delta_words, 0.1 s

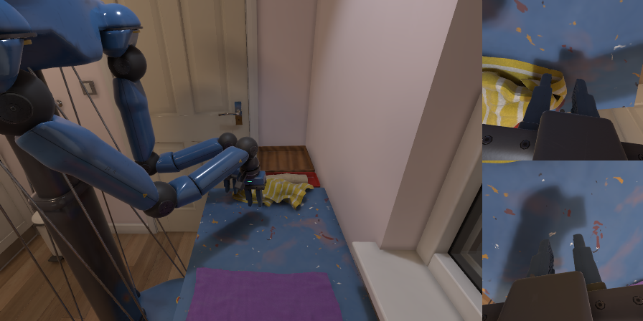R 24 589 741, 10 99 -2, 96 -11 -26, 27. L -69 629 883, 0 100 0, -93 0 36, 28. Base. Camera 1504, -2 48 87, 100 5 0

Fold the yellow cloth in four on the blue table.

R right 15 down 8 away 26 cw 2 L right 0 B500500500
